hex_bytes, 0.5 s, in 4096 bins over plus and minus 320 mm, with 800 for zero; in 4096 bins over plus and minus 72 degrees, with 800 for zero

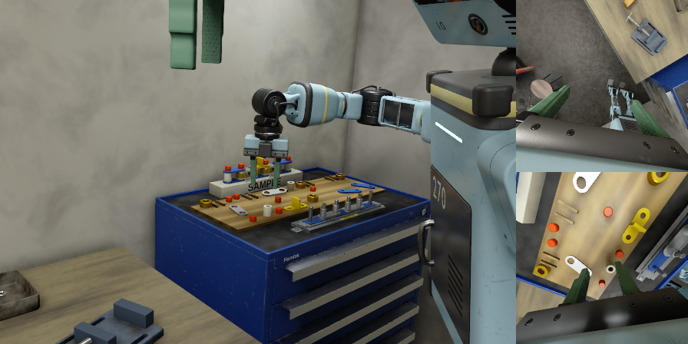R 37 369 1272, 0 100 -1, 99 0 -11, 46. L -55 19 497, 0 100 0, 11 0 99, 110. Base. Camera 1418, 1 26 97, 100 -6 0

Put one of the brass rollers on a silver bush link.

7E24EF8A37FC800BBC947800800800800800800000800800800
